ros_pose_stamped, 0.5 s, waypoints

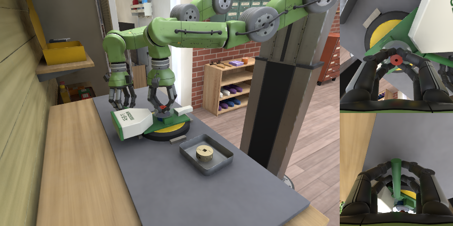R 662 -234 67, 9 18 -98, -90 -42 -15, 16, tips 18 -16 146, 18 16 146, -18 17 146, -18 -16 146. L 568 -84 100, 0 0 -100, 68 -73 0, 0, tips 19 7 145, 18 -7 146, -18 -9 146, -18 10 146. Base. Camera 893 444 411, -49 -73 -48, -82 57 -3
right_pose: {position: {x: 0.6621, y: -0.2343, z: 0.0672}, orientation: {x: -0.842, y: 0.531, z: 0.010, w: 0.099}}
right_gripper: {position: 0.0165}
right_thumb: {thumb_x: 0.0182, thumb_y: -0.0160, thumb_z: 0.1464}
right_index: {index_x: 0.0184, index_y: 0.0164, index_z: 0.1463}
right_middle: {middle_x: -0.0184, middle_y: 0.0165, middle_z: 0.1464}
right_ring: {ring_x: -0.0184, ring_y: -0.0164, ring_z: 0.1462}
left_pose: {position: {x: 0.5679, y: -0.0836, z: 0.0999}, orientation: {x: -0.931, y: -0.364, z: 0.001, w: 0.002}}
left_gripper: {position: 0.0000}
left_thumb: {thumb_x: 0.0192, thumb_y: 0.0069, thumb_z: 0.1452}
left_index: {index_x: 0.0184, index_y: -0.0072, index_z: 0.1460}
left_middle: {middle_x: -0.0184, middle_y: -0.0090, middle_z: 0.1458}
left_ring: {ring_x: -0.0184, ring_y: 0.0099, ring_z: 0.1462}
base: {forward: 0.0000, left: 0.0000, turn_left: 0.000}

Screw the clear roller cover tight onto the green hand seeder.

right_pose: {position: {x: 0.6619, y: -0.2340, z: 0.0684}, orientation: {x: -0.842, y: 0.530, z: 0.009, w: 0.098}}
right_gripper: {position: 0.0018}
right_thumb: {thumb_x: 0.0184, thumb_y: -0.0072, thumb_z: 0.1430}
right_index: {index_x: 0.0194, index_y: 0.0035, index_z: 0.1414}
right_middle: {middle_x: -0.0174, middle_y: 0.0037, middle_z: 0.1423}
right_ring: {ring_x: -0.0174, ring_y: -0.0034, ring_z: 0.1413}
left_pose: {position: {x: 0.5679, y: -0.0845, z: 0.1008}, orientation: {x: -0.993, y: 0.118, z: -0.001, w: 0.000}}
left_thumb: {thumb_x: 0.0187, thumb_y: 0.0006, thumb_z: 0.1422}
left_index: {index_x: 0.0184, index_y: 0.0050, index_z: 0.1402}
left_middle: {middle_x: -0.0184, middle_y: 0.0023, middle_z: 0.1408}
left_ring: {ring_x: -0.0184, ring_y: -0.0034, ring_z: 0.1402}
base: {forward: 0.0001, left: -0.0001, turn_left: 0.000}
